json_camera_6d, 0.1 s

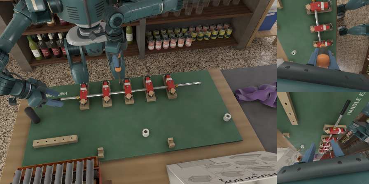R -330 28 819, 53 26 80, -48 -69 54, 50. L -90 -133 863, 0 62 79, 20 -77 61, 29. Base. Camera 1655, 0 -62 -79
{"right": {"position": [-0.330, 0.028, 0.819], "rotation": [-0.694, 0.679, 0.240, -0.484, -0.686, 0.543], "gripper": 0.050}, "left": {"position": [-0.090, -0.133, 0.863], "rotation": [-0.981, -0.156, 0.119, 0.196, -0.771, 0.606], "gripper": 0.029}, "base": [0.000, 0.000, 0.000]}

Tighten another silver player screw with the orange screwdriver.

{"right": {"position": [-0.330, 0.028, 0.819], "rotation": [-0.694, 0.679, 0.240, -0.484, -0.686, 0.543], "gripper": 0.050}, "left": {"position": [-0.102, -0.132, 0.862], "rotation": [-0.950, 0.244, -0.195, -0.312, -0.748, 0.586], "gripper": 0.000}, "base": [0.000, 0.000, 0.000]}
